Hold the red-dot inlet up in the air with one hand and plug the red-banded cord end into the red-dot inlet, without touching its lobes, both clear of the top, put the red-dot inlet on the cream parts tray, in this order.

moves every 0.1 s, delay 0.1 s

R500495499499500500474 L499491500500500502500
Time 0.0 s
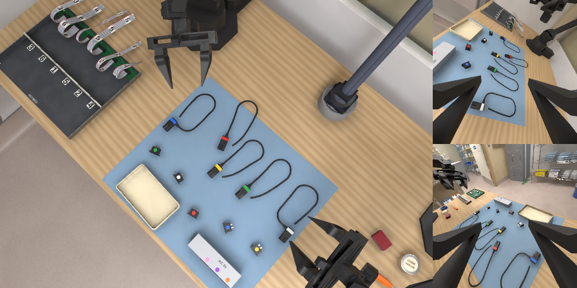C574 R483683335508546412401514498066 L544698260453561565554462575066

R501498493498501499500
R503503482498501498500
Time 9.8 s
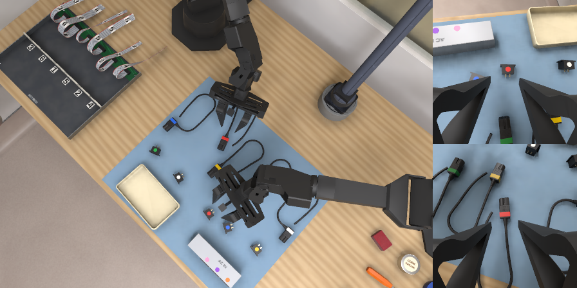C574 R508731327479587456408498540037 L501730273457586473448501585040

R499496490497500498497 L492494499501498500500
R497501483498500498500 L488497499502497499500
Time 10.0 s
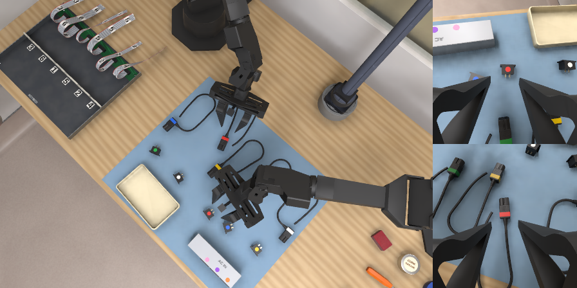C574 R508731327479587456408498540037 L501730273457586473448500585040

R496505480 L487501499502496498500
R496508482499499499500 L489502498502497499500
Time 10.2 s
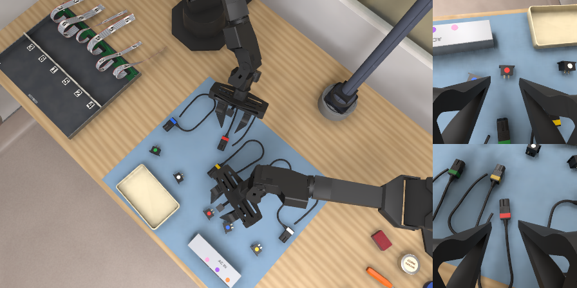C574 R508731326480587455409500540037 L499731273458587473447501585040

R498505487
hold
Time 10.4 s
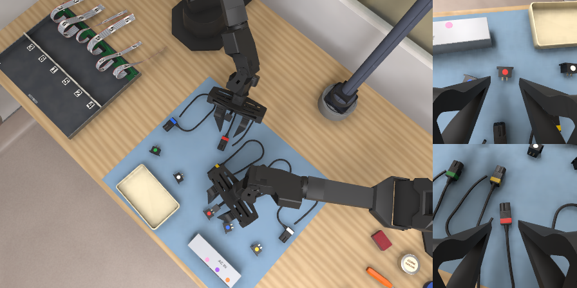C574 R507733323480587455409500540037 L498733273461588473445501584040

L496491498
hold
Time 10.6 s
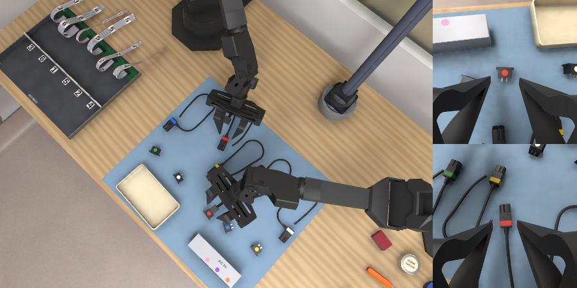C574 R506734323480587455408500540034 L498734273462588473445501583040

hold
hold
R501501502499499503500
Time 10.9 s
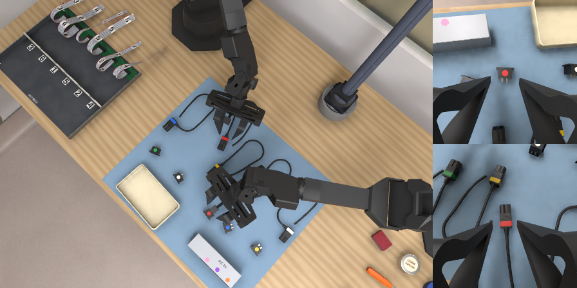C574 R506735323480587455408500540034 L498734273462588473445501583040

R500505509498499507500
R500508510498499508500
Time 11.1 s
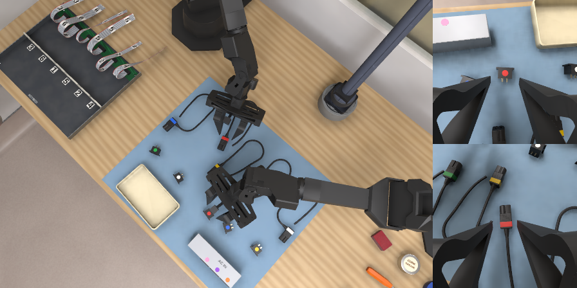C574 R506735322480587455408499540034 L498734273462588473445501583040

R499509508498499508500
R499507503
